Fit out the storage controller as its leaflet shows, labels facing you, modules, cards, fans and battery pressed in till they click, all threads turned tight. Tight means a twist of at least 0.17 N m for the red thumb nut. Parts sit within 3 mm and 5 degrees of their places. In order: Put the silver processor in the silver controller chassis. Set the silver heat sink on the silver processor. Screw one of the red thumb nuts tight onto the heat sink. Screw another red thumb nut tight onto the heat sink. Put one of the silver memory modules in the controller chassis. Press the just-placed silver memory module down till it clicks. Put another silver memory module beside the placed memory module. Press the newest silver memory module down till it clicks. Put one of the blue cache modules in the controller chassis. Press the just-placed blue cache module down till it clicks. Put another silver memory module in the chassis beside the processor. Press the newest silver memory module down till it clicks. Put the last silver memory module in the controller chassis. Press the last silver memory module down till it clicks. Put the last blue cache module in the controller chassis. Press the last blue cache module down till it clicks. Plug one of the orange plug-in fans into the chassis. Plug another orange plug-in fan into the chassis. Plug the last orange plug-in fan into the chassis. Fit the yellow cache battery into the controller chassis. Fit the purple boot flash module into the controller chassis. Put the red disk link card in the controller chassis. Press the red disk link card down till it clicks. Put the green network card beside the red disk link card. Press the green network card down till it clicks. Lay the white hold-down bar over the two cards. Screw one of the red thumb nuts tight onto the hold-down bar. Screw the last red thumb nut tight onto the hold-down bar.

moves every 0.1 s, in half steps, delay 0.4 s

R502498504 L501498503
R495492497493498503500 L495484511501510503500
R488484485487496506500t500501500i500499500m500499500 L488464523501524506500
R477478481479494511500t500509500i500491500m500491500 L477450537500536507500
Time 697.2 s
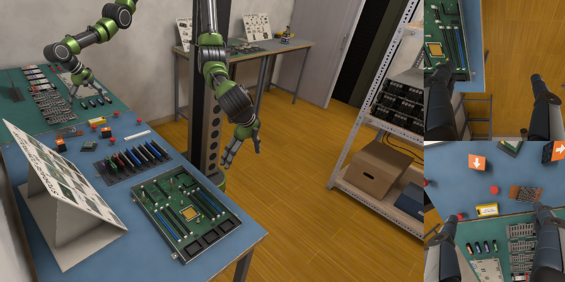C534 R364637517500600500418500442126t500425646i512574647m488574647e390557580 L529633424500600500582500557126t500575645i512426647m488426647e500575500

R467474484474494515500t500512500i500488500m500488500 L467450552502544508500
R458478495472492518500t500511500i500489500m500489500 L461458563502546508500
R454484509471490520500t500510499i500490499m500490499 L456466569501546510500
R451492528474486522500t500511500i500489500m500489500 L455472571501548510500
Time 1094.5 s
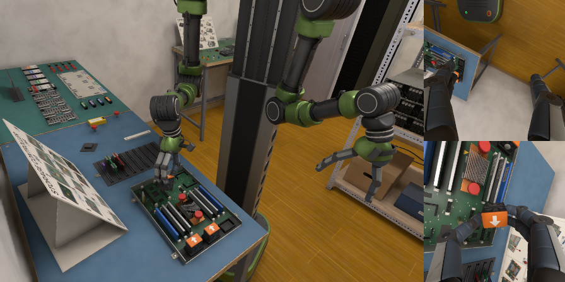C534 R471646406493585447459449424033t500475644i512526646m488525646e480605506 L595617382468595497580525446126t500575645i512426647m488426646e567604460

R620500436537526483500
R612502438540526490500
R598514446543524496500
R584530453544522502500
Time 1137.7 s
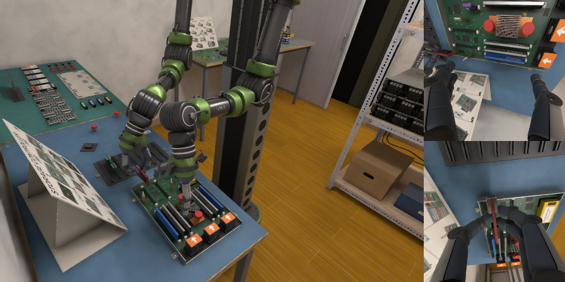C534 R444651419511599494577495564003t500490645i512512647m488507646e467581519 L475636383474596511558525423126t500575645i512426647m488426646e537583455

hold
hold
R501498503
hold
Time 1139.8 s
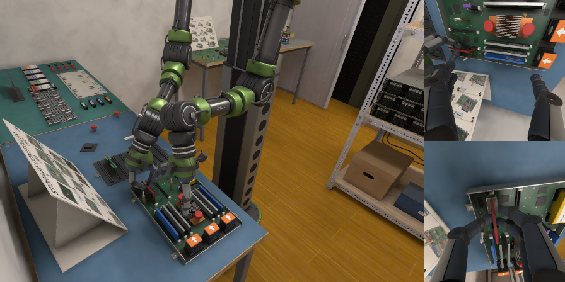C534 R448662414512599494578494562003t500491645i512512647m488507646e467577509 L475636383473596511558525423126t500575645i512426647m488426646e536583455

hold
hold
R501508503t500507497i500492497m500493497
R501506503t500499500i500499500m500499500
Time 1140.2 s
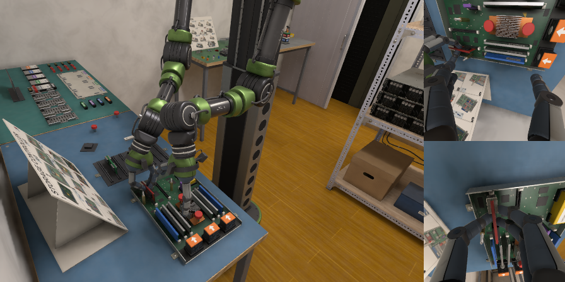C534 R448663414512599494578494562002t500491645i512512647m488507646e467576508 L475636383473596511558525423126t500575645i512426647m488426646e536583455

R501504503t500498500i500501500m500501500
R501502503t500497500i500503500m500503500
R501498503t500497500i500504500m500504500
Rt500494500i500506500m500508500
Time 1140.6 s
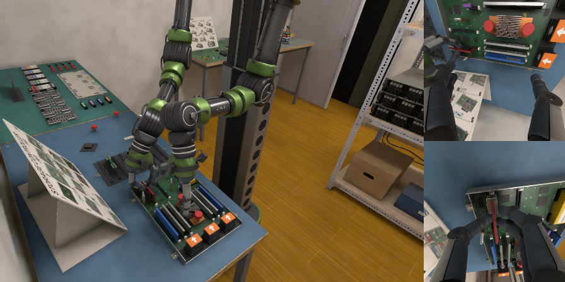C534 R448663414513599494578494562003t500491645i512512647m488508646e467576508 L475636383473596511558525423126t500575645i512426647m488426646e536583455

R501494506t500494501i500504500
Ri500502500m500506501
hold
hold
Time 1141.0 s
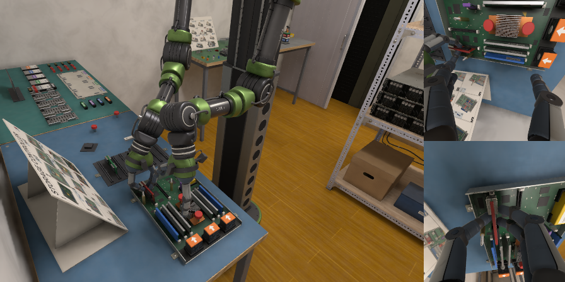C534 R448663414513599494578494562009t500487645i512515647m488510646e467576508 L475636383474596512558525423126t500575645i512426647m488426646e536584455

Rt500499500i500499500m500501500
hold
R499492502
R498480503
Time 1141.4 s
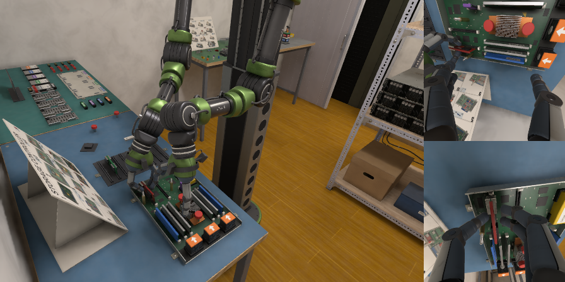C534 R448663414513599494578494562020t500482646i512519647m488517647e467577509 L475636383473596512558525423126t500575645i512426647m488426646e537583455

R497464505t500499500i500501500m500501500
R495448508
R477440521501500503500
R454440542501500506500
R431452565503498507500
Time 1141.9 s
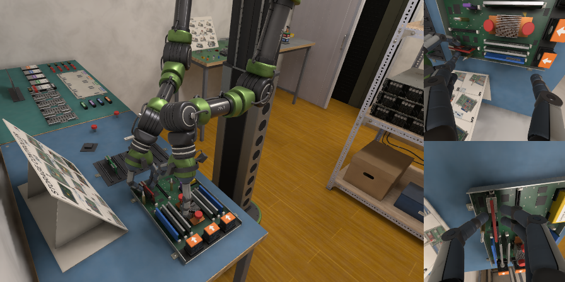C534 R448661414513599494578494562020t500481646i512518647m488518647e467577509 L475636383473596512558525423126t500575645i512426647m488426646e537583455

R413466578505498508500
R405478587505498508500
R401484589504500509500
R401488589505500510500
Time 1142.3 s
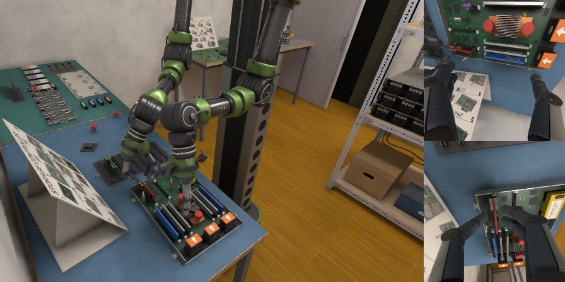C534 R443652418511599494578495562022t500480646i512519647m488519647e467579514 L475636383473596512558525423126t500575645i512426647m488426646e537583455

R401490589505500510500
R402496587505500510500
R407510583504498509500
R425528571505498508500
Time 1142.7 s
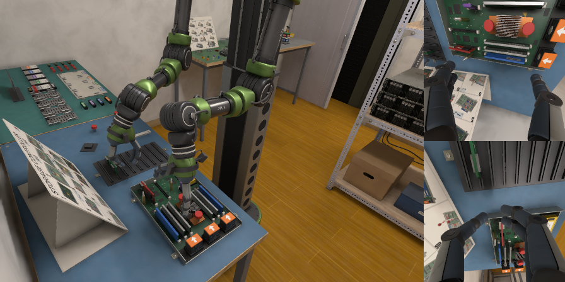C534 R428649431507600497578497563022t500480646i512519647m488519647e465582524 L475636383473596512558525423126t500575645i512426647m488426646e537583455

R451548547
R475548525502500504500 L488504519
R491534511 L464516550
L439526582
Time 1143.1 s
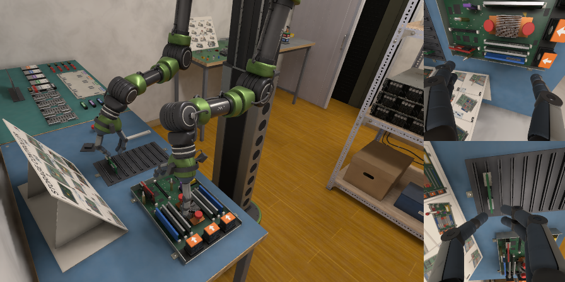C534 R412649444502600499578499563022t500480646i512519647m488519647e464584532 L475636383473596512558525423126t500575645i512426647m488426646e537583455

R501504503 L423534603
L415536612
L413536615
L411536614
